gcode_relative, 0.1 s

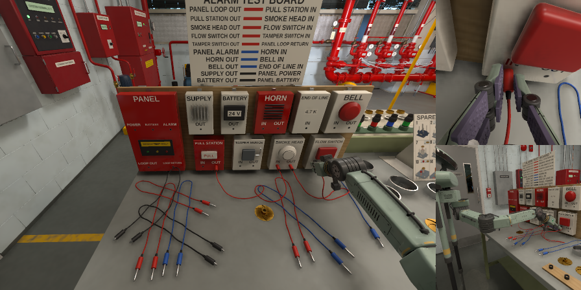R 947 -256 71, 80 3 -60, 24 -93 27, 13. Base. Camera 242 21 568, 82 20 -53, 24 -97 0

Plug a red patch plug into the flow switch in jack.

G91 G1 X-1.4 Y-1.4 Z0.4 A0.0 B-0.1 C0.0 S23.7
